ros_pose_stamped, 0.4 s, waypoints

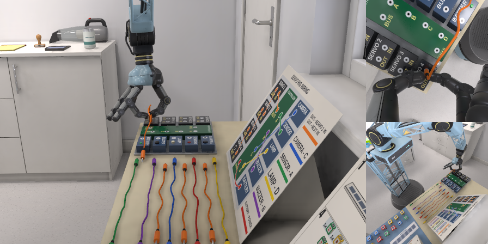R 632 359 44, -1 -23 -97, -99 -15 4, 7, tips 0 -16 157, 30 127 155, 0 14 160, -30 126 155. Base. Camera 339 -862 463, 30 89 -33, 95 -33 -2
pose: {position: {x: 0.6321, y: 0.3595, z: 0.0437}, orientation: {x: 0.753, y: -0.647, z: 0.072, w: 0.091}}
gripper: {position: 0.0071}
thumb: {thumb_x: 0.0000, thumb_y: -0.0164, thumb_z: 0.1572}
index: {index_x: 0.0303, index_y: 0.1265, index_z: 0.1552}
middle: {middle_x: 0.0000, middle_y: 0.0139, middle_z: 0.1603}
ring: {ring_x: -0.0303, ring_y: 0.1263, ring_z: 0.1554}
base: {forward: 0.0000, left: 0.0000, turn_left: 0.000}

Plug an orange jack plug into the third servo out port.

pose: {position: {x: 0.6288, y: 0.3500, z: 0.1137}, orientation: {x: 0.753, y: -0.648, z: 0.073, w: 0.087}}
gripper: {position: 0.0134}
thumb: {thumb_x: 0.0000, thumb_y: -0.0195, thumb_z: 0.1572}
index: {index_x: 0.0303, index_y: 0.1259, index_z: 0.1556}
middle: {middle_x: 0.0000, middle_y: 0.0174, middle_z: 0.1603}
ring: {ring_x: -0.0303, ring_y: 0.1263, ring_z: 0.1555}
base: {forward: 0.0003, left: 0.0000, turn_left: 0.000}
